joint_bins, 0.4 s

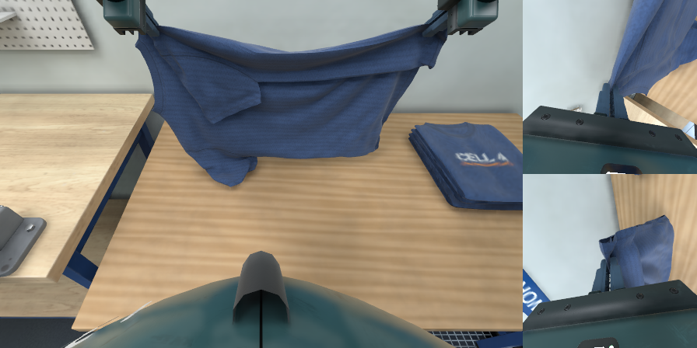R joints 84 46 -52 76 -120 80 -69, 665 -350 1203, 69 1 -73, -73 0 -69, 4. L joints 117 38 -107 81 -100 61 -42, 662 223 1204, 69 -1 -73, -73 0 -69, 4. Torso joints 445. Base. Head 0 48. Camera 108 0 1371, 67 0 -74, 0 -100 0

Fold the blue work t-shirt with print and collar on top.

141 112 127 99 119 114 117 3 127 116 132 102 123 118 119 0 128 128 128 128 128 128
